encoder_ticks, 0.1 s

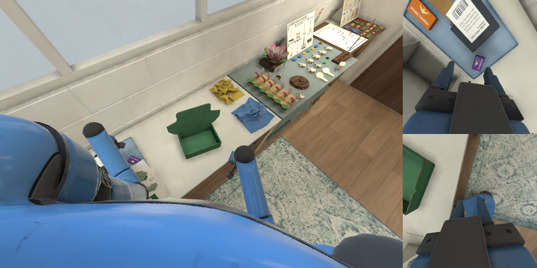R joints -24 -8 113 -7 -96 35, 404 -101 185, 21 -5 -98, -22 -98 0, 32. L joints 52 5 101 -8 -102 31, 301 552 194, -6 14 -99, 99 -8 -7, 72. Torso joints 813. Base. Head 13 60. Camera 95 16 962, 49 12 -87, 23 -97 0
1773,1961,3338,1966,958,2450,32,2645,2108,3202,1957,885,2398,72,813,0,0,2048,2201,2729

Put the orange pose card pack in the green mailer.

1773,1961,3338,1965,957,2451,32,2730,2133,3159,1946,887,2448,72,813,0,0,2048,2199,2730
